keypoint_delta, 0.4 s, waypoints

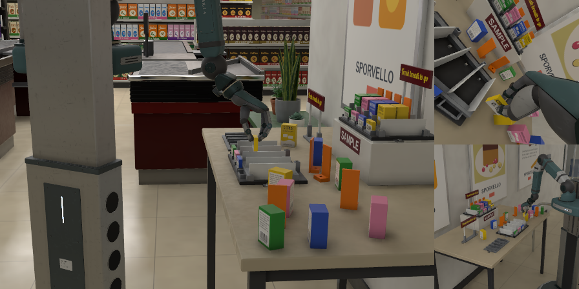R 115 362 1564, 5 96 -28, 100 -4 3, 8, tips 15 34 124, 21 57 126, 4 58 125. Base. Camera 1348, 0 24 97, 100 -1 0

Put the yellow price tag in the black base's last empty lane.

R465536543512499500495500503t500505499i500496499m500498499
